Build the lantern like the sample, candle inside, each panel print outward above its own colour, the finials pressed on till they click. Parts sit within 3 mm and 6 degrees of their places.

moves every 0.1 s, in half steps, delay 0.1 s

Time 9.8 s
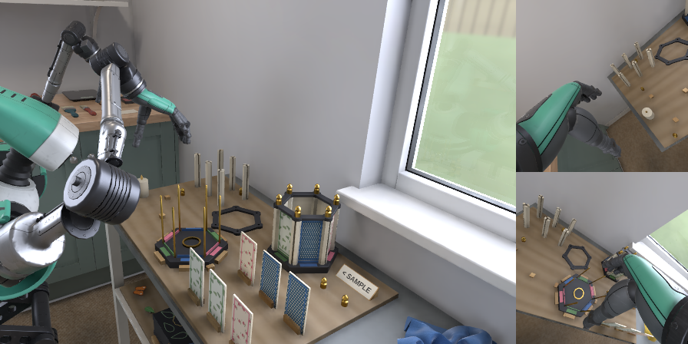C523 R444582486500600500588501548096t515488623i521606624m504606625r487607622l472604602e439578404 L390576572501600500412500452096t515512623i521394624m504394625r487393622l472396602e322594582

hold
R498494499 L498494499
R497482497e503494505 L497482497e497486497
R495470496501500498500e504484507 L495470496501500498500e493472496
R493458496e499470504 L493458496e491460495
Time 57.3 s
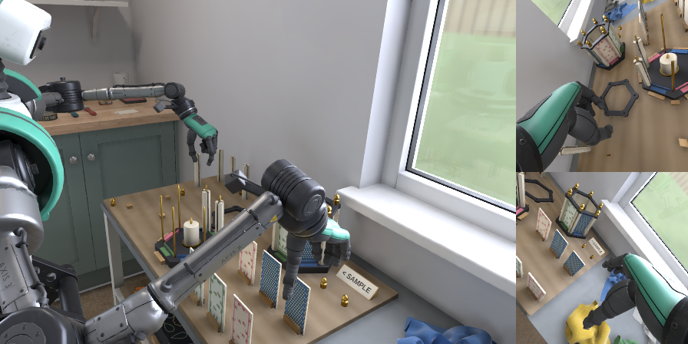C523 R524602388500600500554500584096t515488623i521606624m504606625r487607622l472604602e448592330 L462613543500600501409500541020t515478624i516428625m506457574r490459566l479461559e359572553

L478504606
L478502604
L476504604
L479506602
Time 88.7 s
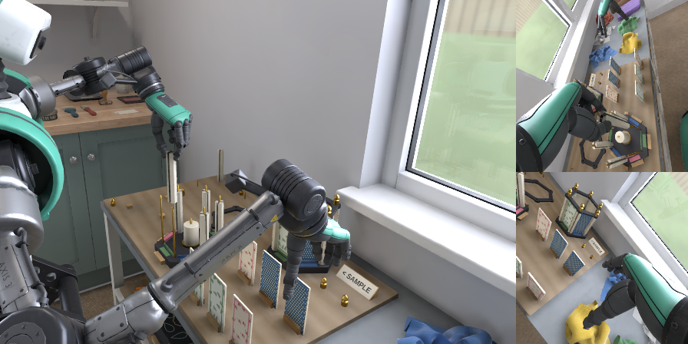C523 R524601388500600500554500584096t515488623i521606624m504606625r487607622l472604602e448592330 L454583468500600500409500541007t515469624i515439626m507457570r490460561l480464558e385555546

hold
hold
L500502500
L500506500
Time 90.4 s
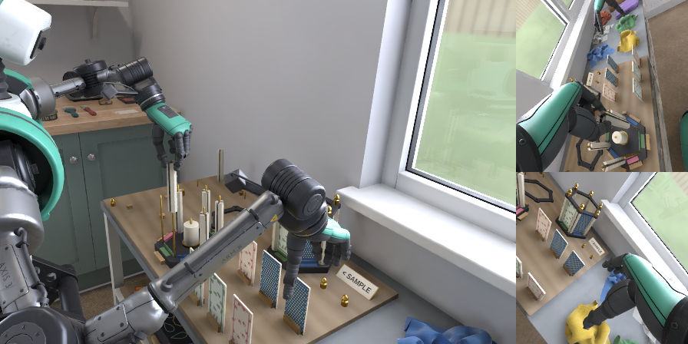C523 R524601388500600500554500584096t515488623i521606624m504606625r487607622l472604602e448592330 L455590468500600500409500542007t515469624i515439626m507457570r490460561l480464558e384558546

L498566499
L498582499501500498500
L498590499
L498590499e496536501
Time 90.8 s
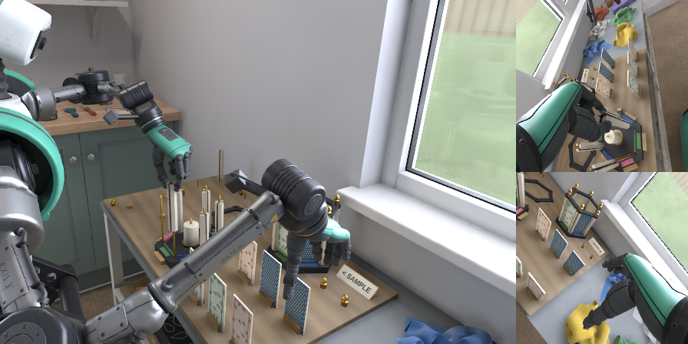C523 R524601388500600500554500584096t515488623i521606624m504606625r487607622l472604602e448592330 L455604468500600501409500542007t515469624i515439626m507457570r490460561l480464558e384563547

L499582498
L500562500
L500542500
L500524500
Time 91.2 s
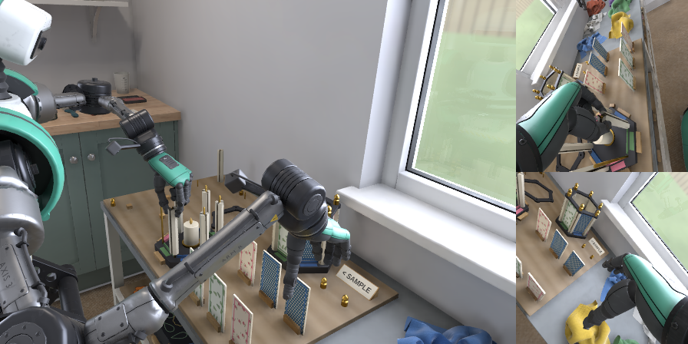C523 R524601388500600500554500584096t515488623i521606624m504606625r487607622l472604602e448592330 L455621468500600501409500542007t515469624i515439626m507457570r490460561l480464558e383572547

L500512500
hold
L498502499
hold
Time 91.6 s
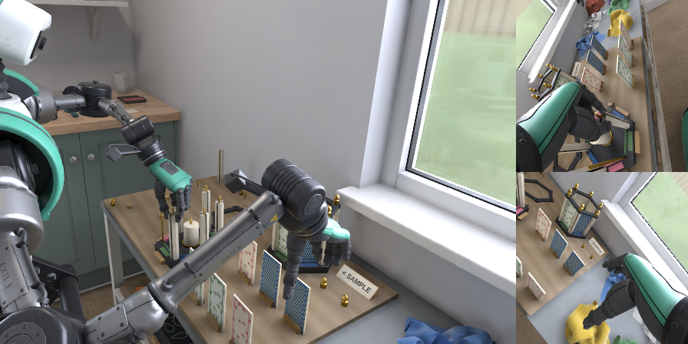C523 R524601388500600500554500584096t515488623i521606624m504606625r487607622l472604602e448592330 L455622468501600501409500542007t515469624i515439626m507457570r490460561l480464558e383572547

hold
Lt502486496i503515495l500501501
Lt501495499i501505499l500500501
Lt500501500i500499500l500499500
Lt500501500i499499500l500499500
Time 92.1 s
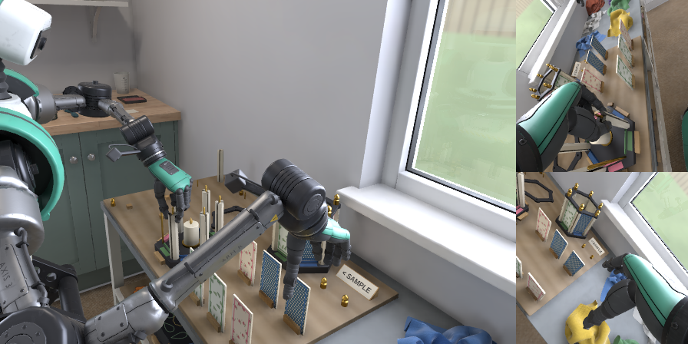C523 R524601388500600500554500584096t515488623i521606624m504606625r487607622l472604602e448592330 L455622468501600501409500542008t515470624i516439626m507457570r490460561l480464558e383572547

L500500500t500502500i499498500
Lt500502500i499498500l501500500
Lt500506500i500493500m500500501r500500501l501500500
Lt500508500i500491499m500500502r500500502l500499501
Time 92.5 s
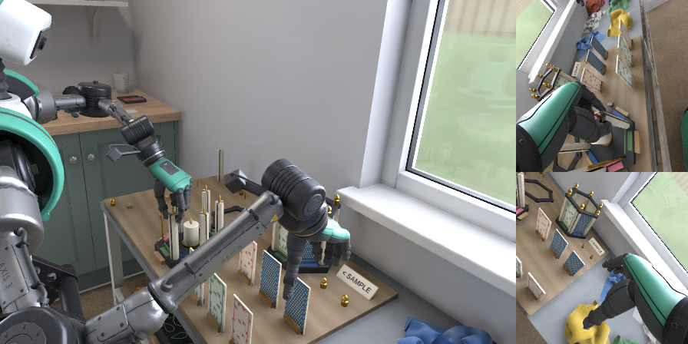C523 R524602388500600500554500584096t515488623i521606624m504606625r487607622l472604602e448592330 L455622468501600501409500542011t515472624i515436626m507457570r490460561l480464558e383572547

Lt500505500i500493499l499498501
Lm500500502r500500502l499498502
Lt500499500m500500502r500500502l500499500
L500496500m500500502r500500502l500499501
L500492500r500500502
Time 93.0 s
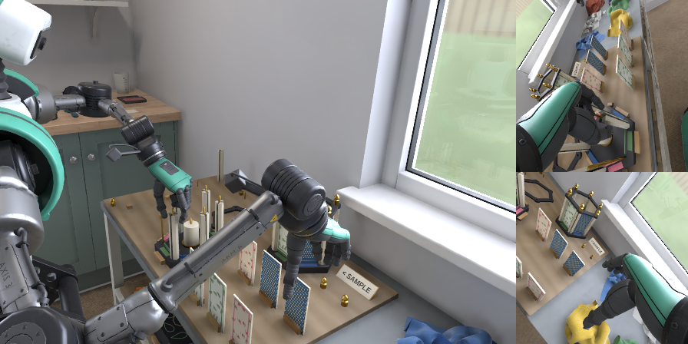C523 R524601388500600500554500584096t515488623i521606624m504606625r487607622l472604602e448592330 L455622468501600501409500542021t515478624i515428625m507457572r490460564l479462559e383573547

L499480502
L500468506500498500500
L504458524500494500500
L506454543500488500500
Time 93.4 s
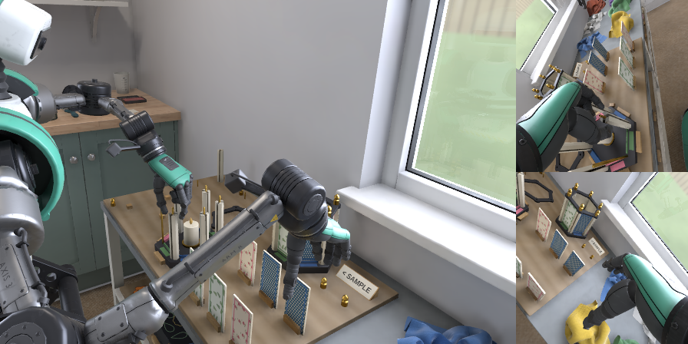C523 R524601388500600500554500584096t515488623i521606624m504606625r487607622l472604602e448592330 L455619469501600501409500542020t515478624i515428625m507457574r490460566l479461560e382571547

L509462569500482500500
L512472589500478500500e449480517
L512480601499474502500
L513484606502472501500
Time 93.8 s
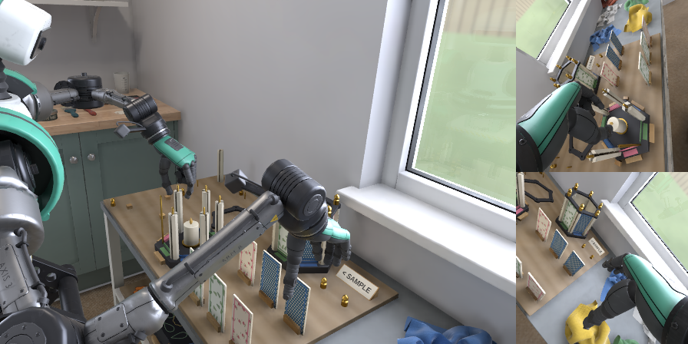C523 R524601388500600500554500584096t515488623i521606624m504606625r487607622l472604602e448592330 L456611482501600501405500530020t515478624i515428625m507457574r490460566l479461560e374567551

L515490606502472501500
L515494606500472500500
L513500606500472500500
L513504606500472500500
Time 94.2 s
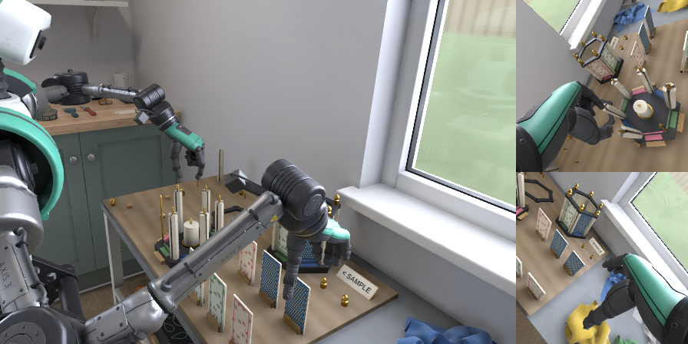C523 R524602388500600500554500584096t515488623i521606624m504606625r487607622l472604602e448592330 L459608507500600500400500508020t515478624i515428625m507457574r490460566l479461560e362566553

L513506606502472501500e474496503
L513506606502472501500e483494501
L515506606500472500500
L515506606500472500500
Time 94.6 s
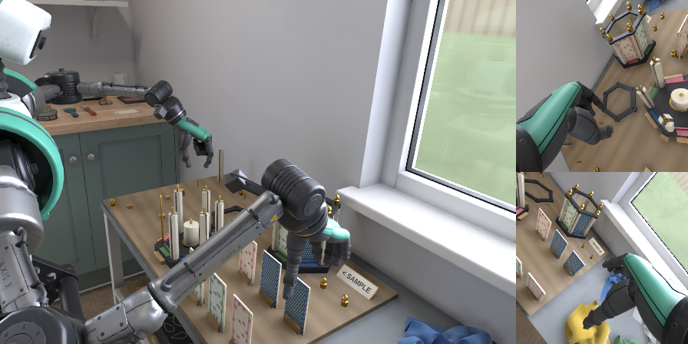C523 R524602388500600500554500584096t515488623i521606624m504606625r487607622l472604602e448592330 L462609530500600501401500487020t515478624i515428625m507457574r490460566l479461560e357566554

L513506608502474499500
L513506608502474499500
L513506606500472500500
L513506606500472500500
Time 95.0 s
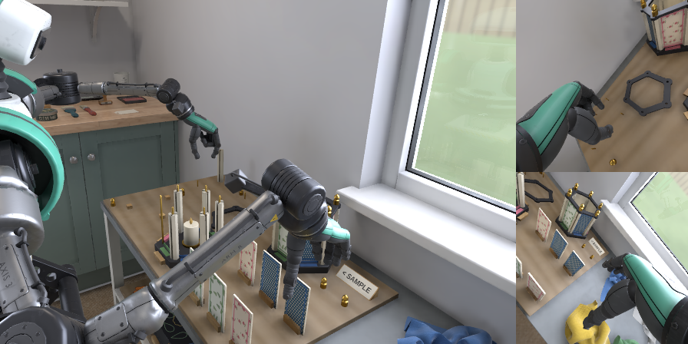C523 R524601388500600500554500584096t515488623i521606624m504606625r487607622l472604602e448592330 L464611550500600500404500471020t515478624i515428625m507457574r490460566l479461560e357566554

L515506606502472499500e517496499
L515506606502472499500
L515504606502472501500
L514504604502472501500
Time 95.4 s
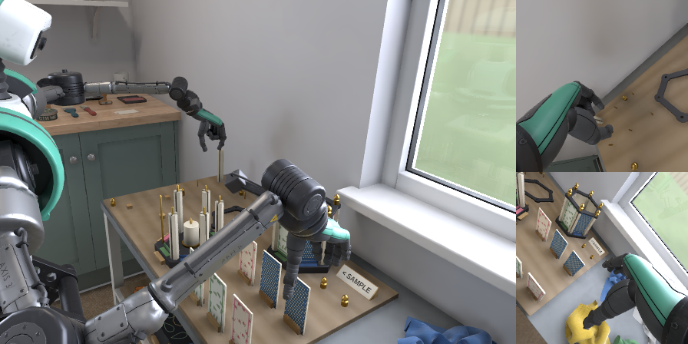C523 R524602388500600500554500584096t515488623i521606624m504606625r487607622l472604602e449592330 L467612572500600500412500452020t515478624i515428625m507457574r490460566l479461560e361566553

L514506602502472499500
L512512595502474499500
L509518576502480499500
L507522554502486499500
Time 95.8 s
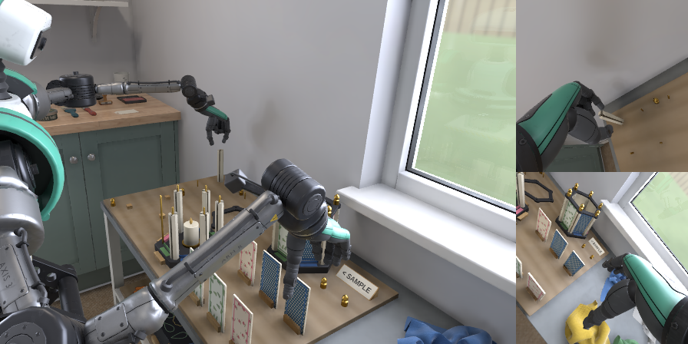C523 R524601388500600500554500584096t515488623i521606624m504606625r487607622l472604602e449592330 L469614594500600500424499436020t515478624i515428625m507457574r490460566l479461560e370567552

L506520531502492501500
L503516511
L501510502
hold
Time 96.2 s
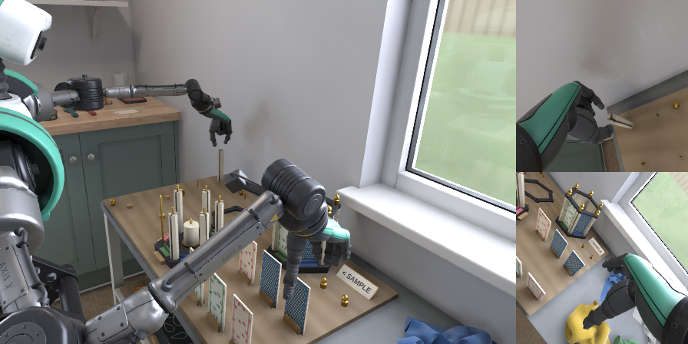C523 R524601388500600500554500584096t515488623i521606624m504606625r487607622l472604602e449592330 L470618602499600500428500430020t515478624i515428625m507457574r490460566l479461560e376569550

hold
hold
hold
L500518500499500498500t500497500i500502500
L500536500t500495500i500504500
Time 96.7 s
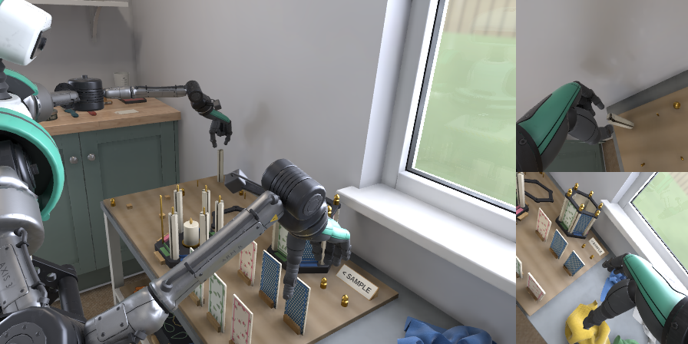C523 R524601388500600500554500584096t515488623i521606624m504606625r487607622l472604602e449592330 L470619602499600501428500430020t515478624i515428625m507457574r490460566l479461560e376569550

L498540499t500495500e500508500
L500532500t500495500i500504500
L500518500t500496500i500504500
Lt500496500i500504500
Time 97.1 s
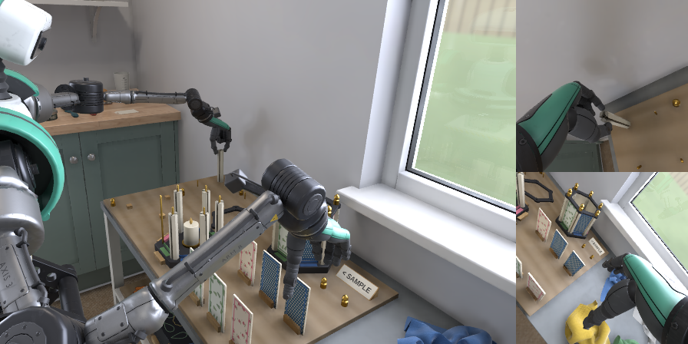C523 R524601388500600500554500584096t515488623i521606624m504606625r487607622l472604602e449592330 L470626602500600500428500430013t515472624i515432625m507457574r490460566l479461560e376571550

Lt500496500i500504500
Lt500496500i500504500
Lt500499500i500501500
Lt501493498i501507498m500500499r500500499l500500499
Lt501486495i502514495m500500497r500500497l501500497
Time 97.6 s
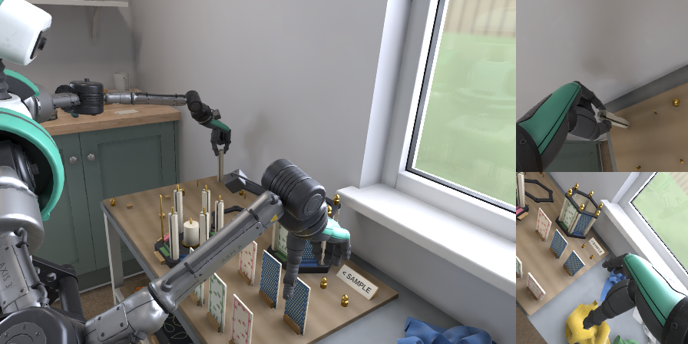C523 R524601388500600500554500584096t515488623i521606624m504606625r487607622l472604602e449592330 L470627602500600500428500430007t515468624i515436625m507457573r490460565l478461559e376572550

Lt502482494i503518494
Lm500500497r500500497
Lt502482494m500500497r500500497l501499497
Lm500500497
Lm500500497r500500497
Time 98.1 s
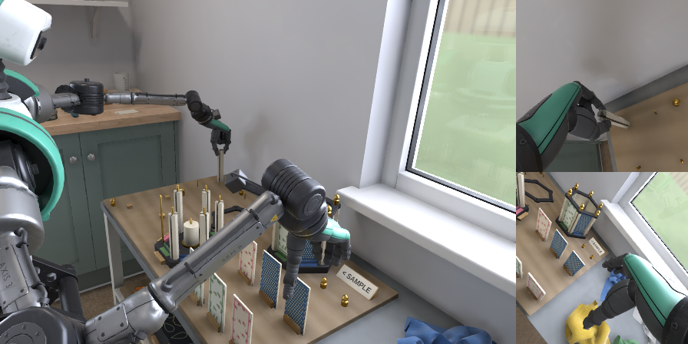C523 R524601388500600500554500584096t515488623i521606624m504606625r487607622l472604602e449592330 L470627602500600500428500430006t515467624i516437625m507456569r490460561l479461556e376572550

Lm500500497r500500497l500500498
hold
Lm500500497r500499497l500500498
Ll501501502
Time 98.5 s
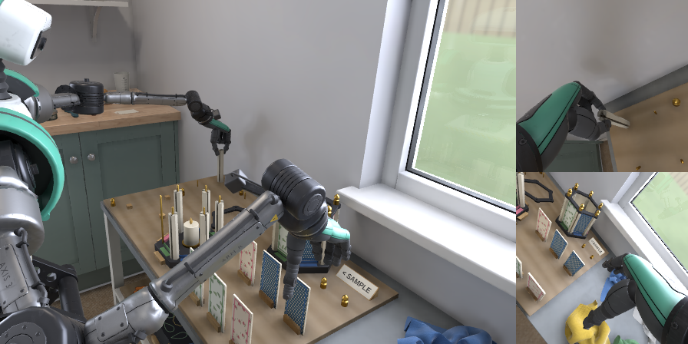C523 R524601388500600500554500584096t515488623i521606624m504606625r487607622l472604602e449592330 L470627602500600500428500430006t515467624i516437625m507456565r491459558l479460553e376572550

hold
hold
Ll501501502
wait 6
L498490499
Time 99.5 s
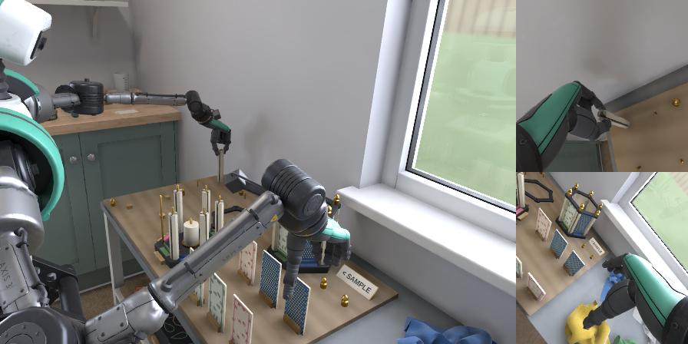C523 R524601388500600500554500584096t515488623i521606624m504606625r487607622l472604602e449592330 L470627602500600500428500430006t515467624i516437625m507456564r491459557l480462556e376572550

L498480499
L499466498
L498456491500498500500
L495448476500494500500
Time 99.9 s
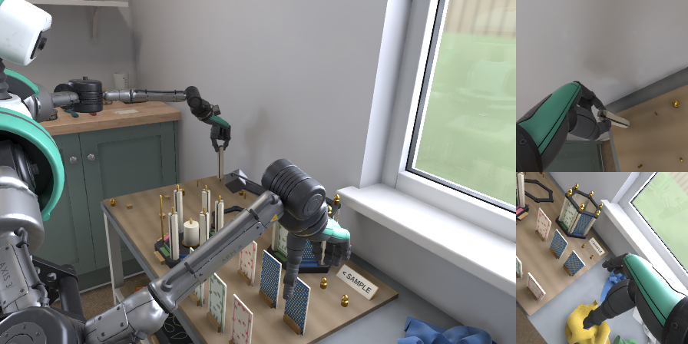C523 R524601388500600500554500584096t515488623i521606624m504606625r487607622l472604602e449592330 L470621601500600500429500430006t515467624i516437625m507456564r491459557l480462556e375570550

L489446457500490500500
L483450435500486500500
L479456415500482500500
L478462404499480502500e469480506
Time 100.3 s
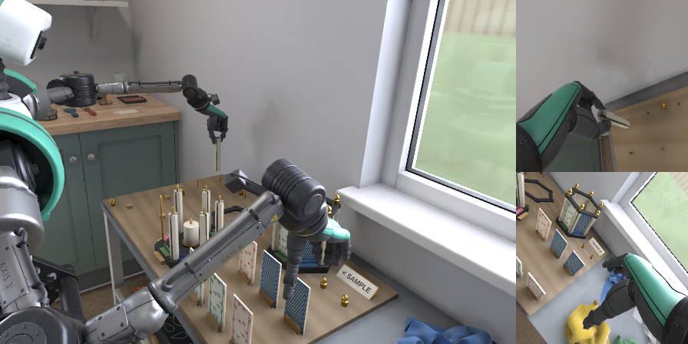C523 R524601388500600500554500584096t515488623i521606624m504606625r487607622l472604602e449592330 L468612591501600500434501425006t515467624i516437625m507456564r491459557l480462556e370567552

L477464400498478501500e482480503
L475464399498478501500e491482502
L475464399499478502500
L475462399499478502500
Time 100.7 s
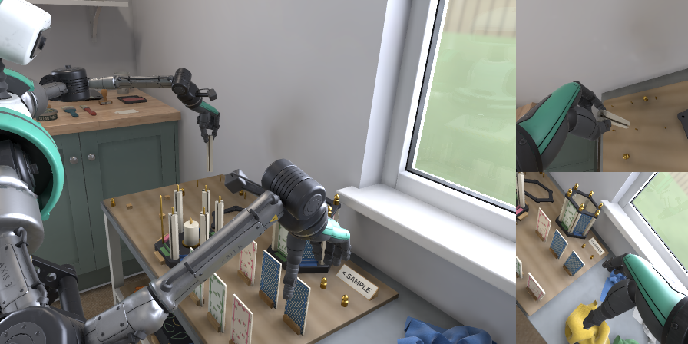C523 R524602388500600500554500584096t515488623i521606624m504606625r487607622l472604602e448592330 L463604570501600500447501415006t515467624i516437625m507456564r491459557l480462556e364563553

L477462398499478502500
L477464398498478501500
L477464398498478501500
L476462397499478502500e538480490
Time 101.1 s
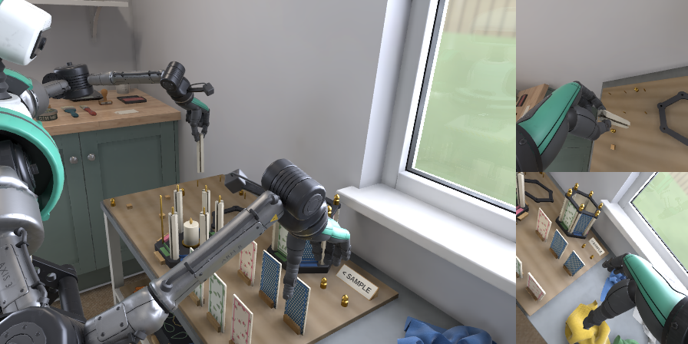C523 R524601388500600500554500584096t515488623i521606624m504606625r487607622l472604602e449592330 L458595546501600500463501407006t515467624i516437625m507456564r491459557l480462556e369560552

L476464397499478502500e544464486
L477464398499478502500e545444480
L477464398499478502500e548428472
L475462399499478502500e544418463
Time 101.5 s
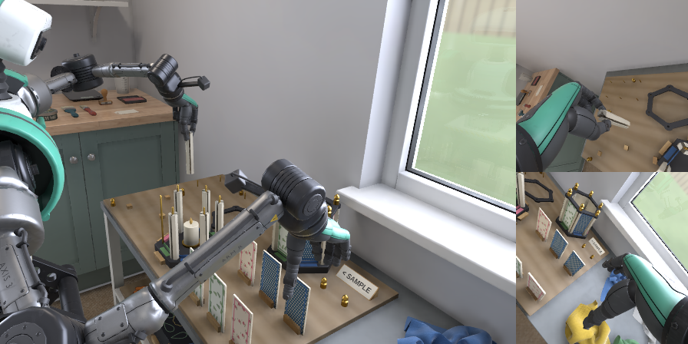C523 R524601388500600500554500584096t515488623i521606624m504606625r487607622l472604602e449592330 L453589528501600501476501403006t515467624i516437625m507456564r491459557l480462556e375554550

L473464399499478504500e547416453
L476470397499478504500e542416448
L478472396499478502500e542412435
L476484397499478502500e536414427
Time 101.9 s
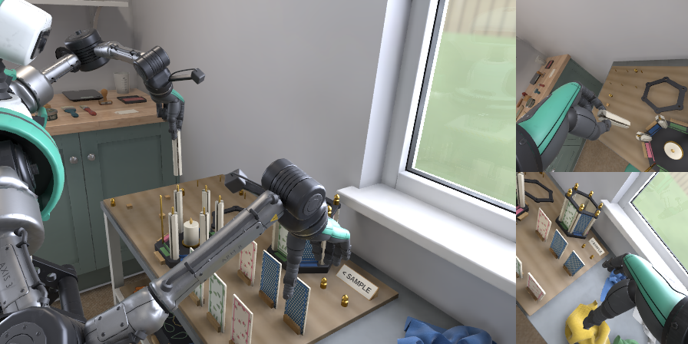C523 R524601388500600500554500584096t515488623i521606624m504606625r487607622l472604602e449592330 L449582506501600501492501400006t515467624i516437625m507456564r491459557l480462556e384536540

L476490402498478501500e530418419
L480500417498482501500e523436428
L485508437498486501500e517454440
L490512462498492501500e510472459
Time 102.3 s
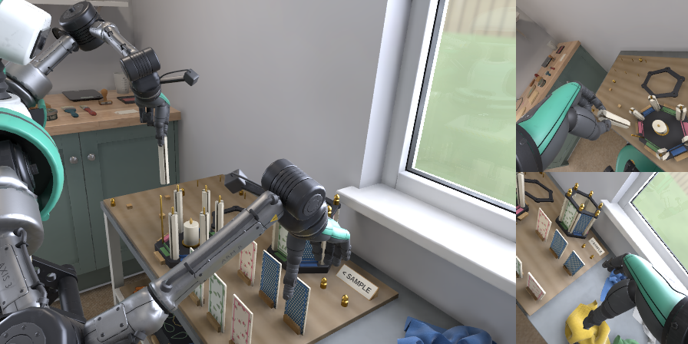C523 R524601388500600500554500584096t515488623i521606624m504606625r487607622l472604602e449592330 L444581488500600501506501400006t515467624i516437625m507456564r491459557l480462556e391520525

L497510482499496502500e505484476
L499506496e501494490
hold
L500500500498500499500
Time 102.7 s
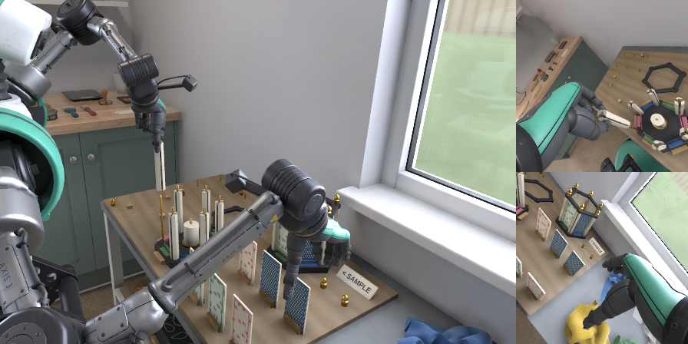C523 R524602388500600500554500584096t515488623i521606624m504606625r487607622l472604602e449592330 L443583484499600501509501400006t515467624i516437625m507456564r491459557l480462556e392516519

hold
hold
L499502498e500494494
L497506495e499488487
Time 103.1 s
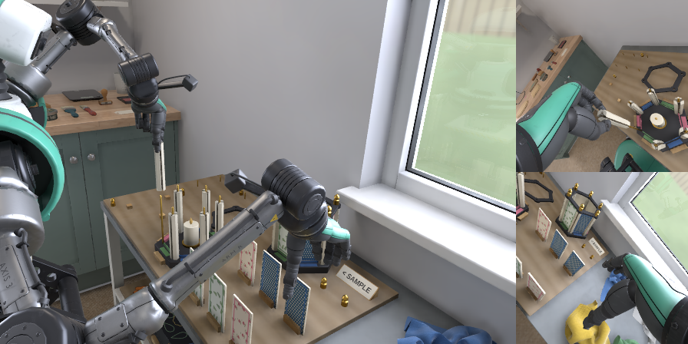C523 R524601388500600500554500584096t515488623i521606624m504606625r487607622l472604602e449592330 L443583484500600500509500400006t515467624i516437625m507456564r491459557l480462556e392516519

L498512493e500488485
L499516496e500490485
L501516498e499492487
L500514500e499490487
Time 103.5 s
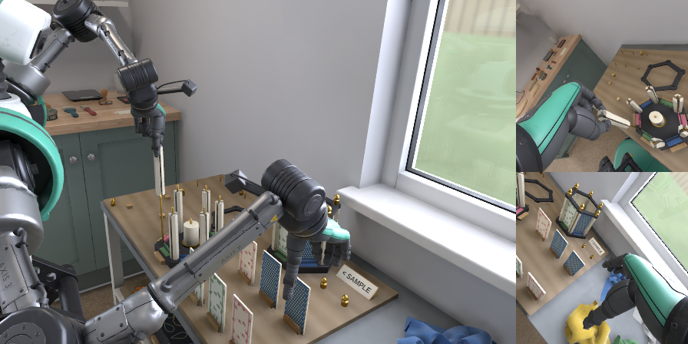C523 R524602388500600500554500584096t515488623i521606624m504606625r487607622l472604602e448592330 L443586483500600500509500400006t515467624i516437625m507456564r491459557l480462556e392514517

L498510501e497490489
L498508501e495490488
hold
hold
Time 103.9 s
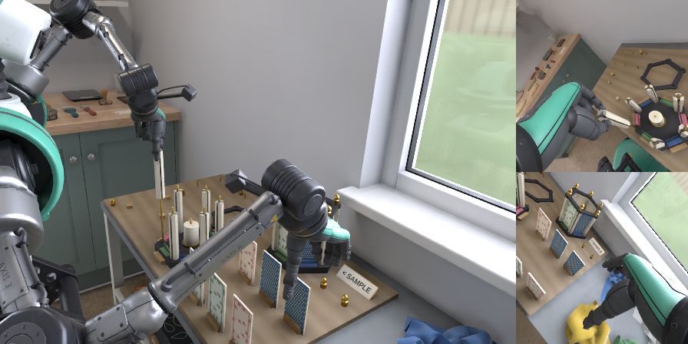C523 R524602388500600500554500584096t515488623i521606624m504606625r487607622l472604602e449592330 L443588483500600500509500400006t515467624i516437625m507456564r491459557l480462556e391512514

hold
L500510500
L500524500
L499546502500498500500
L499566502
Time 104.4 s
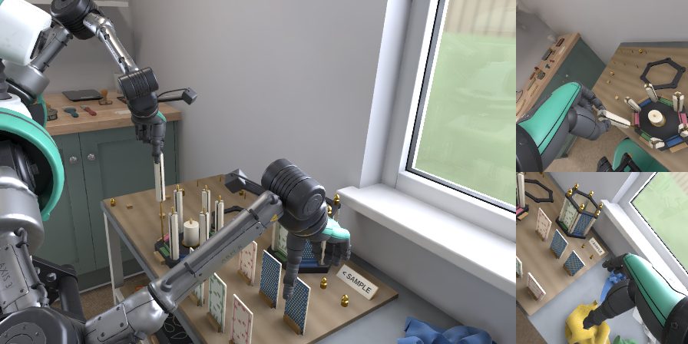C523 R524601388500600500554500584096t515488623i521606624m504606625r487607622l472604602e449592330 L443590483500600500509500400006t515467624i516437625m507456564r491459557l480462556e392512514

L499584502
L500590500e539528488
L498588499
L498582499e540542499
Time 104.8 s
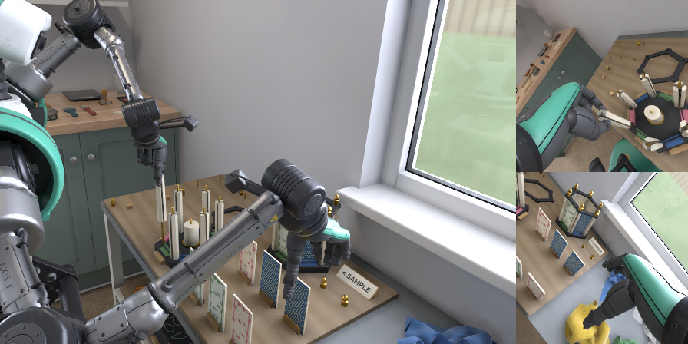C523 R524602388500600500554500584096t515488623i521606624m504606625r487607622l472604602e449592330 L444607483500600500510500400006t515467624i516437625m507456564r491459557l480462556e399518513

L498564499e535554514
L499542502e523548521
L499524502e513536518
L498512499e506522514
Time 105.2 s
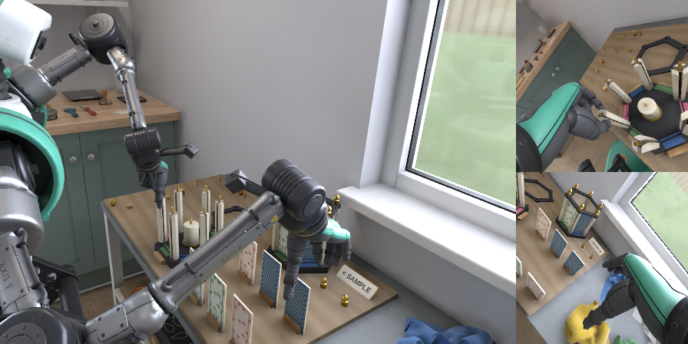C523 R524602388500600500554500584096t515488623i521606624m504606625r487607622l472604602e449592330 L444621483499600500510500400006t516467624i516437625m507456564r491459557l480462556e406527515

L498504499e505514506
hold
hold
hold
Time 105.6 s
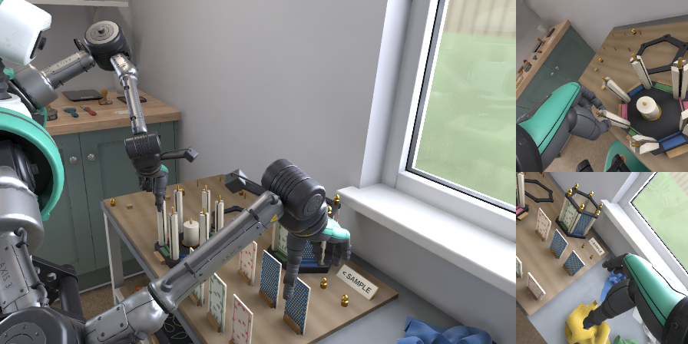C523 R524602388500600500554500584096t515488623i521606624m504606625r487607622l472604602e448592330 L444622483500600500510501400006t516467624i516437625m507456564r491459557l480462556e407531516

Rr500499500
Ri501500500m501500500r500480501l501492504
Ri502500500m502500500r501448487l503463506
Rr502436457l507439486
Ri502500500r502456447l507444457
Rr502484459l505472452
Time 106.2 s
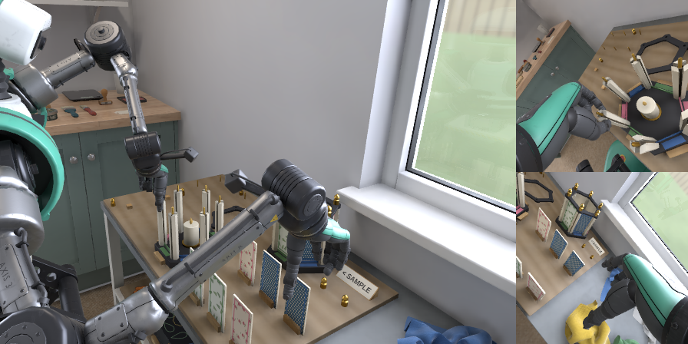C523 R524602388500600500554500584096t515488623i523606624m506606625r489546596l475553601e448592330 L444622483500600500510501400006t516467624i516437625m507456564r491459557l480462556e407531516

Rr501498485l501496470
Rr500500498l500501493
Rt500502501i500494501m500497500r500500497l500500498 Lt501486496i502513496l500501501
R499500502t500508501i500489501m500492500l500500498 Lt500495499i500504499
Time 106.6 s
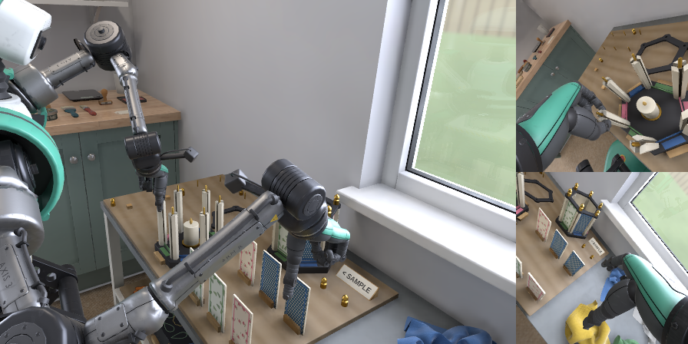C523 R524602388500600500554500584096t515488623i524605624m506606625r490540570l479539562e448592330 L444622483500600500510501400006t516467624i516437625m507456564r491459557l480462556e407531516

R499502504t500511501i500486501m500488500 Lt500501500i500499500l500499500
R500502506500502500500t500512501i500488500m500488500 L500496500t500501500i500499500l500499499
R502504509500504500500t500512500i500489500m500488500 L500492500t500502500i500498500
R501506513500504500500t500512500i500489500m500488500 L499478502500502500500t500502500i500498500
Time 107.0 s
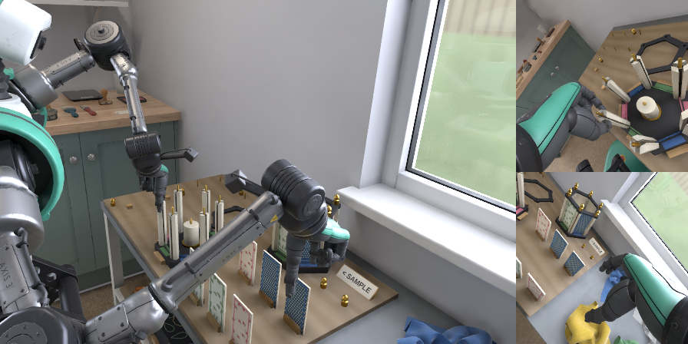C523 R524602389500600500554500584076t515500624i524589626m506593625r490540566l479539559e449592330 L444622483500600500510500400009t515469624i516435625m507456564r491459557l479462556e407530517

R499508516500504500500t500512500i500488500m501488500 L500462508500504500500t500507500i500494500m500500502r500500502l501500501
R501510519500506500500t500512500i500488500m501488500 L503446526500510500500t500507500m500500505r500502503
R502512521500508500500t500511500i500488500m500488500 L504442545500518500500t500506500m500500506r500501506l500500502
R501512525500508500500t500510500m500488500 L507452569500530500500m499500506r499501504
